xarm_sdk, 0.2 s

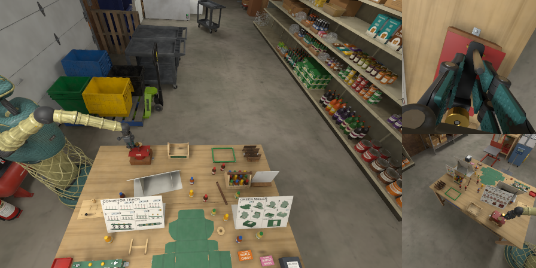R 838 127 226, 0 -1 -100, -31 95 -1, 23. Base. Camera 1578 -709 1518, -9 66 -75, 98 20 6
arm.set_servo_cartesian([838.1, 127.3, 226.2, -179.7, -0.2, -161.7])
arm.set_gripper_position(172)
base.move(0.0, 0.0, 0.0)

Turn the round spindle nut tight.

arm.set_servo_cartesian([838.1, 129.5, 225.9, -180.0, -0.3, -164.2])
arm.set_gripper_position(71)
